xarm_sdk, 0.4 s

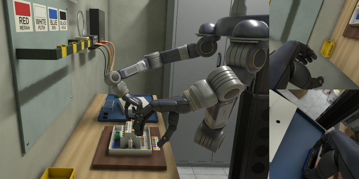R 452 -134 30, 0 0 -100, -100 -1 0, 35, tips 15 11 125, 15 79 126, 7 43 71, -10 40 63, -21 40 57. L 414 423 197, 42 27 -86, -84 48 -26, 46, tips 15 -16 124, 21 -77 125, 4 -78 125, -12 -78 122, -27 -80 109. Base. Camera 468 980 483, -1 -96 -26, -100 1 2
right.set_servo_cartesian([451.9, -134.3, 30.0, -179.9, 0.0, -89.2])
right.set_gripper_position(307)
right.move_thumb(15.2, 11.3, 124.6)
right.move_index(15.0, 78.6, 125.6)
right.move_middle(6.7, 43.2, 71.1)
right.move_ring(-10.1, 39.9, 63.3)
right.move_little(-21.4, 39.6, 57.2)
left.set_servo_cartesian([414.3, 423.1, 197.3, -163.1, 25.4, -112.3])
left.set_gripper_position(409)
left.move_thumb(15.2, -16.3, 124.2)
left.move_index(21.0, -77.5, 125.2)
left.move_middle(4.1, -77.7, 124.9)
left.move_ring(-12.4, -78.4, 121.7)
left.move_little(-27.5, -80.3, 109.2)
base.move(0.0, 0.0, 0.0)

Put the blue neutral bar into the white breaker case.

right.set_servo_cartesian([454.1, -127.8, 69.0, -177.4, 0.9, -91.9])
right.set_gripper_position(170)
right.move_thumb(15.5, 26.2, 123.5)
right.move_index(16.1, 63.6, 123.6)
right.move_middle(6.7, 43.8, 68.4)
right.move_ring(-10.0, 41.0, 60.6)
right.move_little(-20.6, 40.6, 54.9)
left.set_servo_cartesian([414.7, 422.9, 197.2, -163.1, 25.4, -112.3])
left.move_thumb(15.4, -16.2, 124.2)
left.move_index(21.0, -76.8, 125.6)
left.move_middle(4.1, -77.2, 125.2)
left.move_ring(-12.5, -78.7, 121.7)
left.move_little(-27.4, -80.2, 109.2)
